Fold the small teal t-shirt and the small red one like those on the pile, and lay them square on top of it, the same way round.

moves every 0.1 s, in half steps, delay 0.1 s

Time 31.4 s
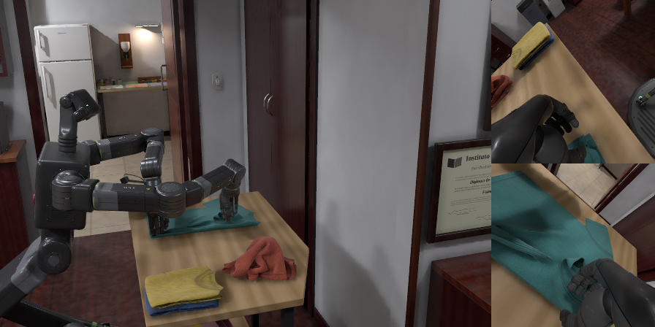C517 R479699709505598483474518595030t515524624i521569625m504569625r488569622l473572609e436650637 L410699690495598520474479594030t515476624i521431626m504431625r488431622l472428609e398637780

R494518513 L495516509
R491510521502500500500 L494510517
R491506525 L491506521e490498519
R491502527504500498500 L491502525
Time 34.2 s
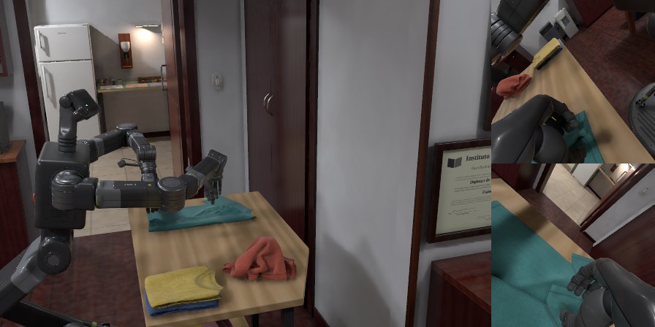C517 R461691742505600501473500596030t515524624i521569625m504569625r488569622l473572609e435650650 L401691723500600499473501596030t515476624i521431626m504431625r488431622l472428609e363638816

hold
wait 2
Rt500497501i500506500m500501500
Rt499481502i500524499m500514501r500507501l499502500
Rt499461497i500539494m500535497r499526499l498514499
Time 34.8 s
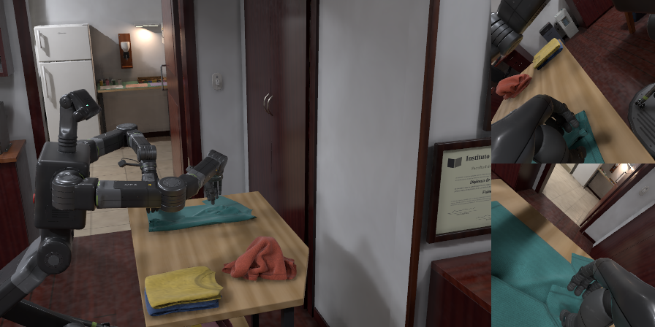C517 R462691742505600501473500596034t515522625i521573625m504570625r488569622l473572609e435650650 L401691723500600500473500596030t515476624i521431626m504431625r488431622l472428609e363638816

Rt500450485i500550483m500549488r499545492l496534492
Rt500460482i500535485m500542485r500549484l497542482
Rt499478486i500521488m500524488r501534485l499532481
Rt500492493m500512492l502517486
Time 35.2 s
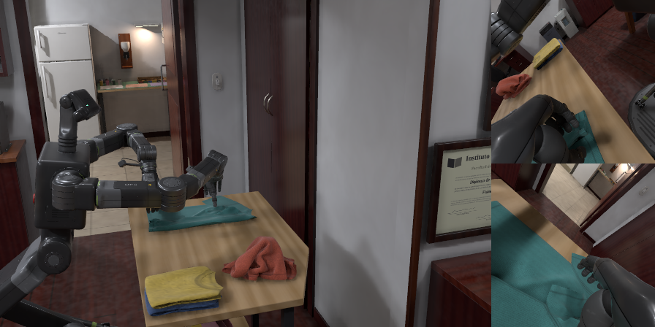C517 R462691742505600501473500596096t515469612i521625611m504622614r487620612l469611597e435650650 L401691723500600500473500596030t515476624i521431626m504431625r488431622l472428609e363638816

Rt501497496r500507495l501509491
Rr500503498l500505494
R497498494500510498500l499503496 L507498509
R493500489500524498500 L517498522
